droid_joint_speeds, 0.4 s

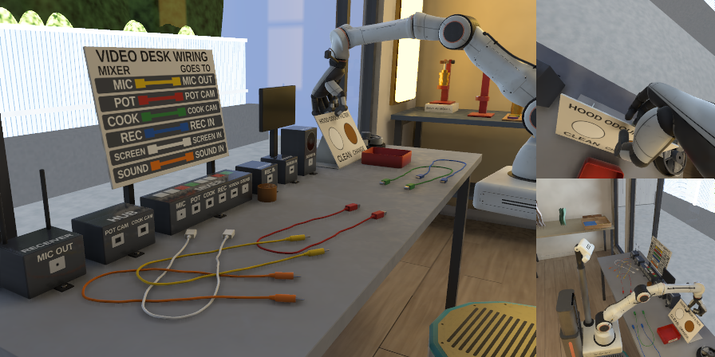R joints 0 43 53 -24 84 -25, 759 26 153, -42 -1 -91, 91 2 -42, 12, tips 24 43 154, 25 91 156, 9 62 107, -14 57 94, -31 56 84. Torso joints 394. Base. Camera -221 1506 372, 64 -73 -25, -75 -66 0

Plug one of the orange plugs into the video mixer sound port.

[-0.01, 0.20, -0.50, -0.15, 0.38, -0.14, 0.91, 0.000, 0.000, 0.000, 0.000, 0.000, 0.000, 0.001, 0.000, -0.003, 0.000, 0.000, 0.000, 0.001, -0.003, 0.001, 0.000, 0.000, 0.000, 0.000]
